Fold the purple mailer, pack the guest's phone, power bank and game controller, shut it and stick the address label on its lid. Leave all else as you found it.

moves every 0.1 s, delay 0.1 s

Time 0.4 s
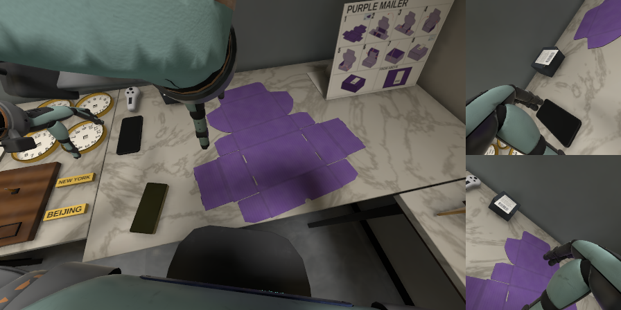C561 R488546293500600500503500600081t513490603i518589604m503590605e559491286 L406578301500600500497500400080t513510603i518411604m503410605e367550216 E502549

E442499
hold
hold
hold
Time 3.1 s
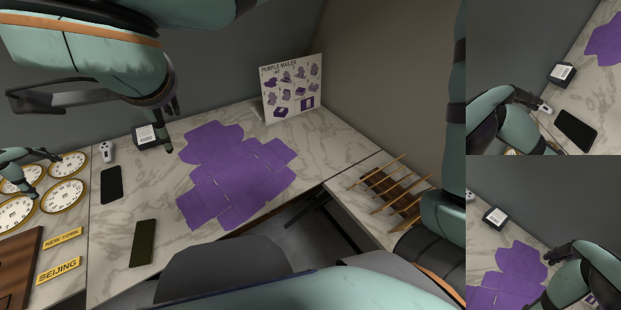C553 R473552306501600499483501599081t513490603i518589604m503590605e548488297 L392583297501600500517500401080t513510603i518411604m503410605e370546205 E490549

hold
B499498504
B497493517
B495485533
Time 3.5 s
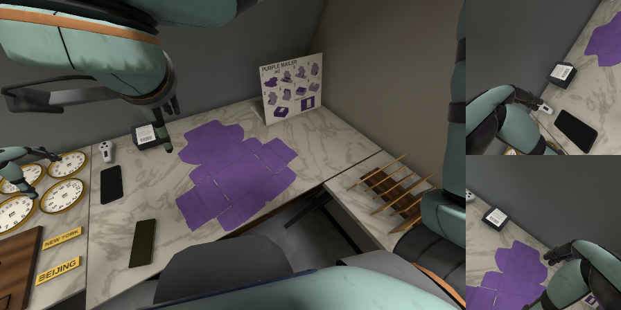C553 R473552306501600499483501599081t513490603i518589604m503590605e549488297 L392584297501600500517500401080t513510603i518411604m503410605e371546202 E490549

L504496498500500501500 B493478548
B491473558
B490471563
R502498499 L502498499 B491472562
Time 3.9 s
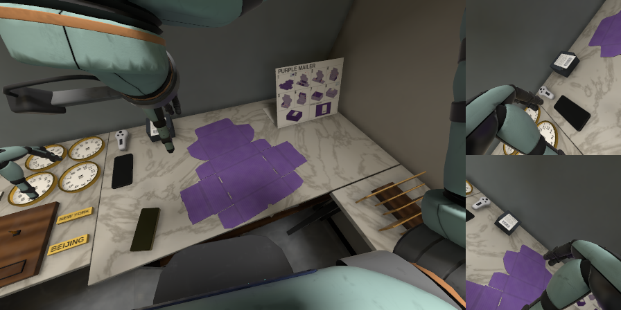C553 R474551306500600499483501599081t513490603i518589604m503590605e549488298 L392583297500600500517500401080t513510603i518411604m503410605e372546201 E490549

B492474557
R497500502500500500500 B493479546
B495486531
B497493515
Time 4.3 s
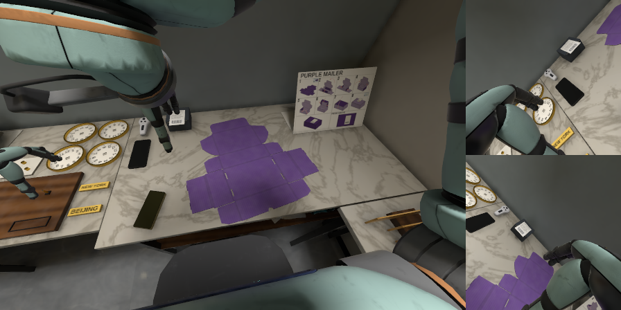C553 R472551306500600500483500599081t513490603i518589604m503590605e547488298 L391583297500600500517500401080t513510603i518411604m503410605e369546204 E490549

B497496511
B493492522
B489486538
R507496495 B485481551
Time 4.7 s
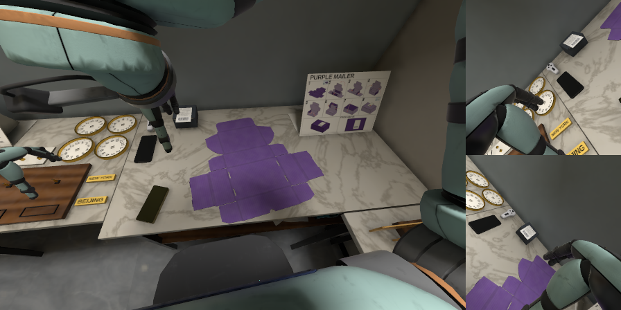C554 R473552305501600499483501599081t513490603i518589604m503590605e550487296 L392584296501600500517499401080t513510603i518411604m503410605e373546200 E490549

B482478560
B481476564
B482477562
B484480554
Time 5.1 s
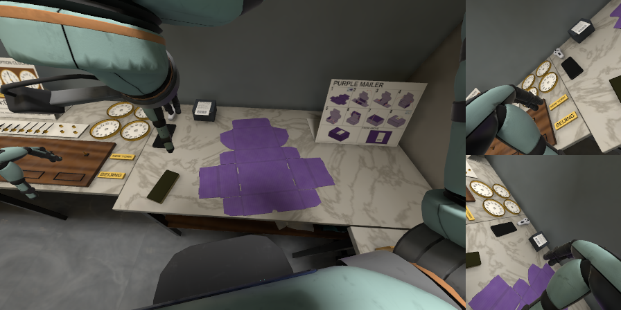C553 R473551306500600500483500599081t513490603i518589604m503590605e548488299 L392583297500600500517500401080t513510603i518411604m503410605e371546202 E490549

B488485542
B492490528
hold
hold
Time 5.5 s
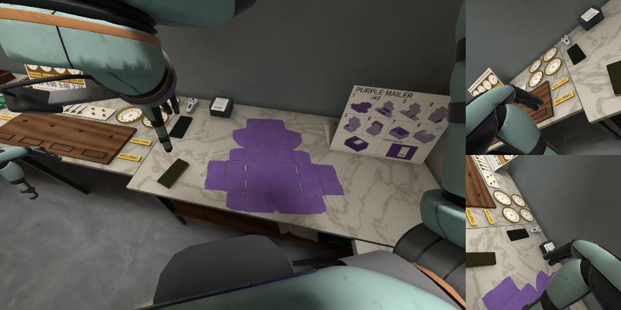C553 R473551306500600500483500599081t513490603i518589604m503590605e547488298 L391583297500600500517500401080t513510603i518411604m503410605e369546205 E490549

hold
hold
hold
hold
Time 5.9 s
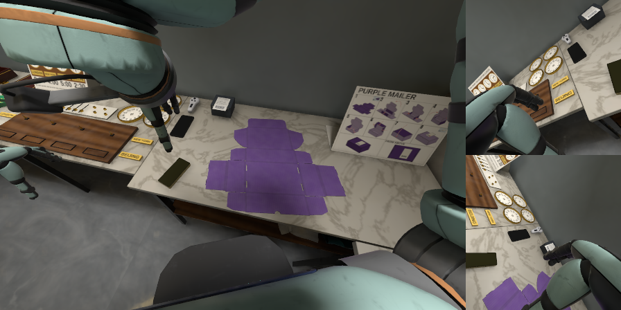C553 R473551306500600499483501599081t513490603i518589604m503590605e549488297 L392584297500600500517500401080t513510603i518411604m503410605e370546204 E490549

hold
hold
hold
hold
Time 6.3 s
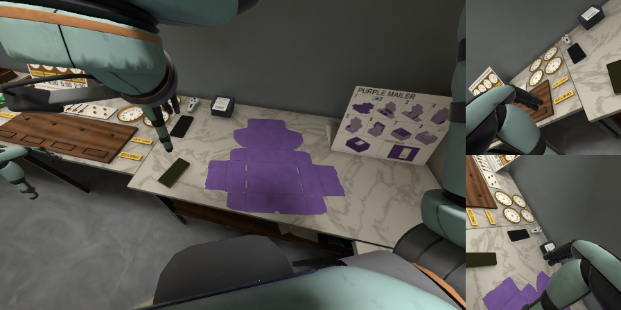C553 R473551306500600500483500599081t513490603i518589604m503590605e548488297 L392583297500600500517500401080t513510603i518411604m503410605e370546205 E490549

R501500497498500501500
R500504492494500503500
R498508487489501505500e502508509
R496511482483502507500e503512512
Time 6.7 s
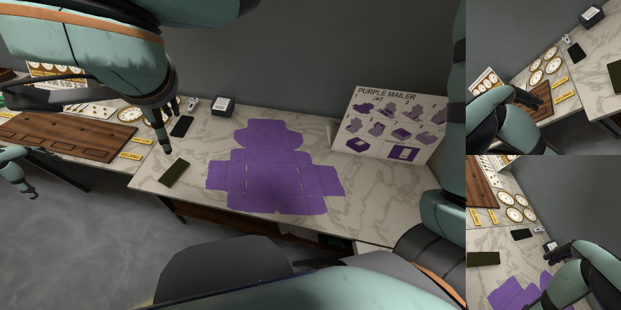C553 R472553303497600493483507598081t513490603i518589604m503590605e549490300 L392583297500600500517500401080t513510603i518411604m503410605e370546205 E490549

R493512475477502510500e505518518
R491511468471504512500e508523522
R490505463465506514500e511528524
R490497460459509516500e514536527
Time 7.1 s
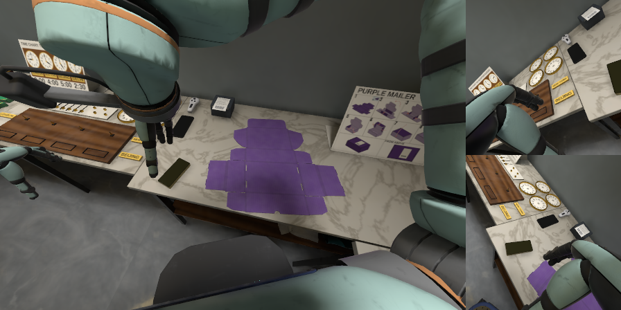C553 R468558290481588457484541590081t513490603i518589604m503590605e552499308 L392583297500600500517500401080t513510603i518411604m503410605e370546205 E490549

R490486460453513517500e517542527
R491473464446516517500e520546525
R493459474441518516500e523552523
R496447490436521515500e526559520
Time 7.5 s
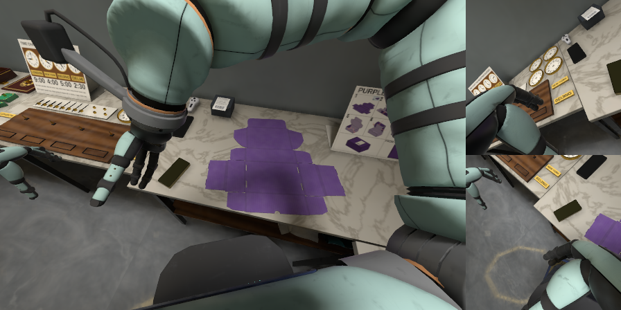C553 R462548272451530418483589543081t513490603i518589604m503590605e561518319 L392583297500600500517500401080t513510603i518411604m503410605e370546204 E490549

R501440512431524512500e528565515
R509438536426524510500e530567508
R518446560422524508500
R528462582419523506500
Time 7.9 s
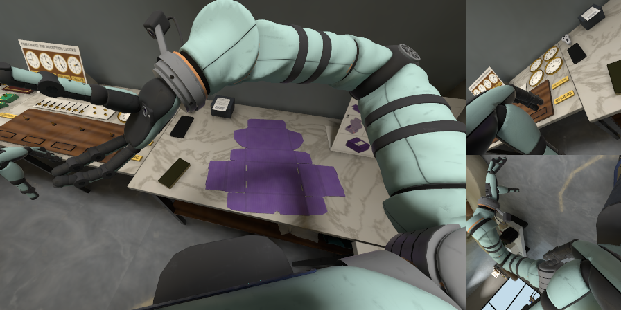C553 R462520283427446459467581452081t513490603i518589604m503590605e575545323 L392583297500600500517500401080t513510603i518411604m503410605e370546204 E490549

R539484597417521505500
R550511602416520505500
R559538598416518505500
R566562586417517507500e537557459
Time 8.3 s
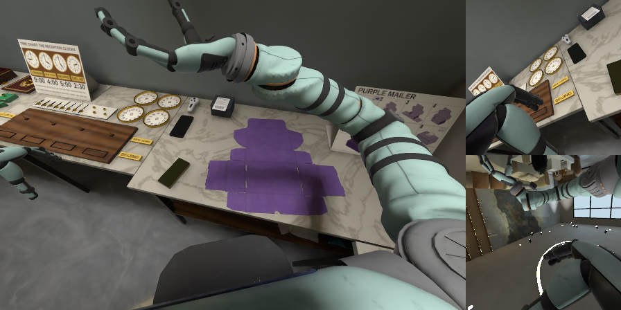C553 R480518329432456559441485421081t513490603i518589604m503590605e593572312 L391583297500600500517500401080t513510603i518411604m503410605e370546204 E490549

R570581566419516507500e534553452
R571594542422515507500e533544447
R572598518425516507500e532535443
R571593496431517507500e530525443
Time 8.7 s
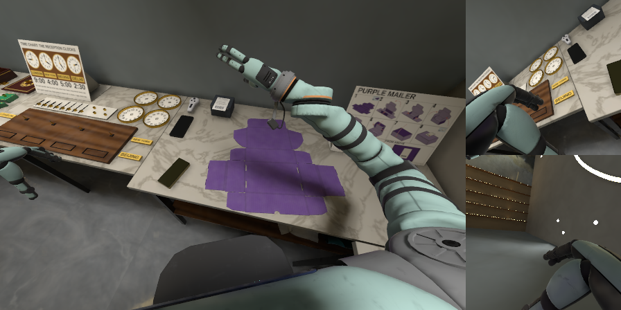C553 R511558355449543575436423501081t513490603i518589604m503590605e608590289 L391583297500600500517500401080t513510603i518411604m503410605e369546204 E490549

R571583480438518505500e528516443
R574569471446520500500e525506445
R577552466455522495500e524497448
R579537465464524491500e522491453
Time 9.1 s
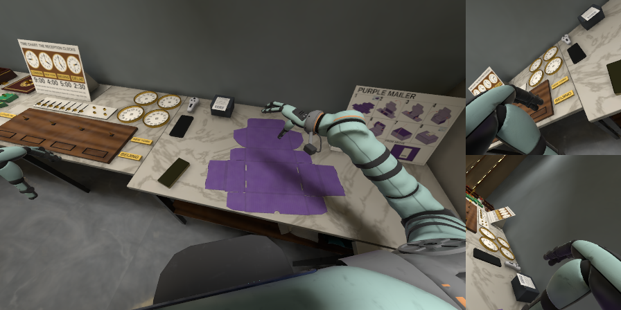C553 R544594345461588526452456576081t513490603i518589604m503590605e620594264 L391583297500600500517500401080t513510603i518411604m503410605e369546204 E490549

R578524467472523488500e519486460
R573513468478521486500e517483465
R566505469482519485500e514481471
R557499471485517486500e511481477
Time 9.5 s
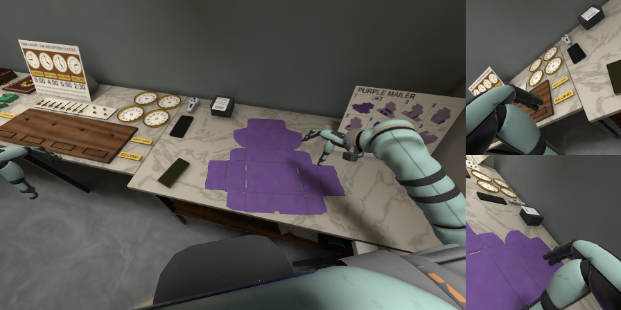C553 R577604330480598499479497598081t513490603i518589604m503590605e627588247 L391583297500600500517500401080t513510603i518411604m503410605e369546205 E490549

R547495474489514487500e509482480
R538494478491511489500e508484485
R529494482493509491500e506487489
R520495488495506493500e505490492
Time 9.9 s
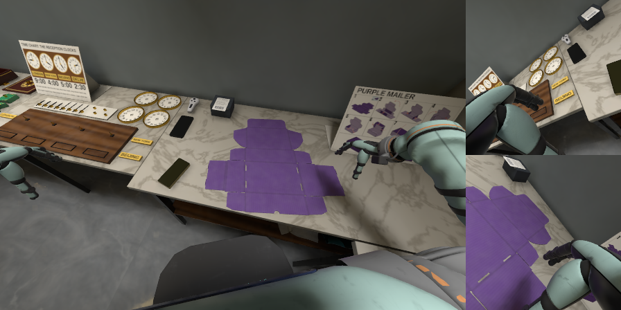C553 R597603319495599486500514599081t513490603i518589604m503590605e630583240 L391583297500600500517500401080t513510603i518411604m503410605e369546205 E490549

R511496494497503496500e503493497
R504498498
R501499499
hold
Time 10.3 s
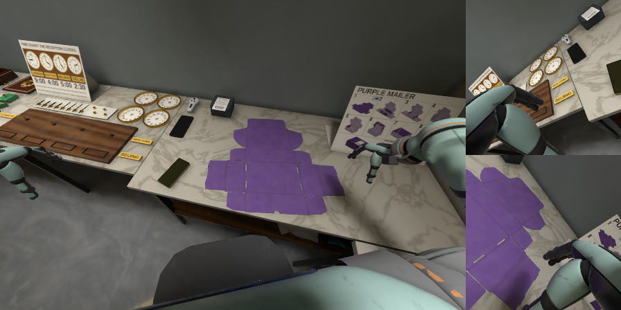C553 R601602316499598483504517598081t513490603i518589604m503590605e630581239 L391583297500600500517500401080t513510603i518411604m503410605e369546205 E490549

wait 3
R500498499
R500497499
hold
hold
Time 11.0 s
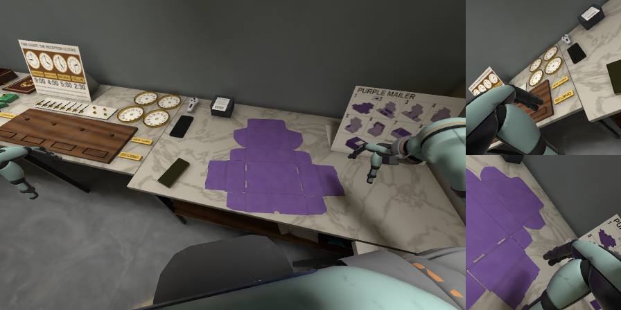C553 R601602316499598483504518598081t513490603i518589604m503590605e630581239 L391583297500600500517500401080t513510603i518411604m503410605e369546205 E490549

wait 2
L499500501501499499500
L496501504503497496500e500509500
L494503508505495494500e499516499
L493507512506493492500e499517503
